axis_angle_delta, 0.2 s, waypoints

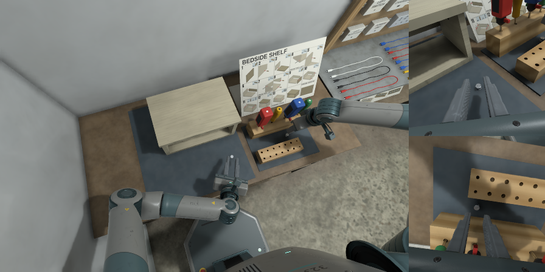R 476 -427 937, 13 0 -99, 0 100 0, 26. L 431 -110 918, 73 -42 -54, -50 -86 0, 28. Base. Camera 269 78 1810, 33 -11 -94, -32 -95 0

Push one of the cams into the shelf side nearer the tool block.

right position: 0.0 0.0 -1.4; rotation: 0.64 -0.18 -0.75 0.5
left position: 0.7 -0.4 -1.2; rotation: -0.47 0.86 0.19 0.2
base: 0.0 0.0 0.0
